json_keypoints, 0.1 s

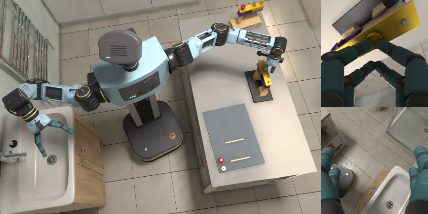R 219 -406 1356, 66 16 -73, 34 -93 10, 112, tips 19 -66 131, 19 66 131, -19 66 131, -19 -66 131. L 217 729 977, 6 5 -100, -62 78 0, 7, tips 19 11 130, 19 -12 130, -19 -4 130, -19 6 130. Base. Camera 668 -75 2379, -35 10 -93, 44 90 -7
{"right": {"points": [139.7, -425.7, 1444.2, 196.7, -344.8, 1349.7, 241.6, -467.9, 1363.1], "thumb": [18.6, -65.8, 131.2], "index": [18.6, 65.7, 131.2], "middle": [-18.6, 65.7, 131.2], "ring": [-18.6, -65.7, 131.2]}, "left": {"points": [208.9, 723.5, 1096.7, 208.1, 739.9, 977.1, 225.1, 718.4, 977.1], "thumb": [18.9, 11.4, 130.0], "index": [18.6, -12.2, 130.0], "middle": [-18.6, -4.5, 129.9], "ring": [-18.6, 6.3, 129.9]}, "base": [0.0, 0.0, 0.000]}

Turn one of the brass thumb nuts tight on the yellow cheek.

{"right": {"points": [139.6, -425.8, 1444.3, 196.6, -344.9, 1349.8, 241.5, -468.0, 1363.2]}, "left": {"points": [210.2, 719.0, 1095.3, 219.0, 729.4, 975.6, 220.7, 709.5, 975.7], "thumb": [18.8, 1.5, 126.0], "index": [18.6, 3.8, 122.9], "middle": [-18.6, 12.1, 121.0], "ring": [-18.6, -9.7, 121.9]}}
